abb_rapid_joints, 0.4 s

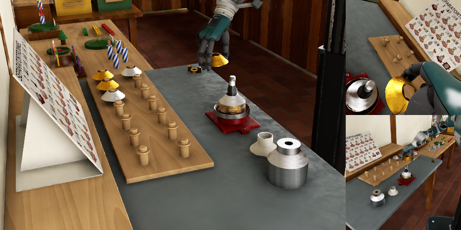R joints 29 61 -56 132 22 -74 69, 432 -161 178, 3 4 -100, 100 -2 3, 72, tips 15 4 124, 24 90 126, 6 91 125, -10 40 64, -22 39 57. Torso joints 824. Base. Camera 1467 656 615, -65 -63 -42, -68 73 -4
MoveAbsJ [29.4,60.9,-55.9,132.4,21.8,-73.5,68.8], vmax, fine, tool0;
g_MoveTo 72.0;
Set_thumb [14.6,3.7,124.3];
Set_index [24.0,90.3,125.6];
Set_middle [6.4,91.0,125.2];
Set_ring [-10.3,40.1,63.6];
Set_little [-21.6,39.0,57.5];
Set_torso [824.3];
Set_base [0.0,0.0,0.0];

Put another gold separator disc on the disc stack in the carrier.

MoveAbsJ [32.7,48.9,-59.7,132.2,17.2,-84.8,70.8], vmax, fine, tool0;
g_MoveTo 68.1;
Set_thumb [15.2,6.4,124.5];
Set_index [23.1,87.8,125.1];
Set_middle [6.5,90.7,125.2];
Set_ring [-10.5,40.2,63.6];
Set_little [-21.0,38.9,57.8];
Set_base [0.1,0.1,0.0];
